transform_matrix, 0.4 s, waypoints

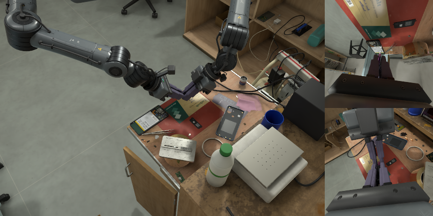R 508 190 890, 1 71 -71, 100 0 1, 11. L 508 220 872, -1 -67 -74, 100 -1 0, 9. Camera 1137 -33 1696, -58 15 -80, 26 97 -1
right matrix: -0.002 1.000 0.005 0.508 0.706 -0.002 0.708 0.190 0.708 0.005 -0.706 0.890; gripper: 0.011
left matrix: 0.008 1.000 -0.009 0.508 0.743 -0.012 -0.670 0.220 -0.670 -0.001 -0.743 0.872; gripper: 0.009

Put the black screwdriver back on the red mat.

right matrix: -0.002 1.000 0.004 0.507 0.706 -0.001 0.708 0.190 0.708 0.004 -0.706 0.890; gripper: 0.000
left matrix: 0.002 1.000 -0.003 0.508 0.743 -0.003 -0.670 0.220 -0.670 -0.001 -0.743 0.872; gripper: 0.006
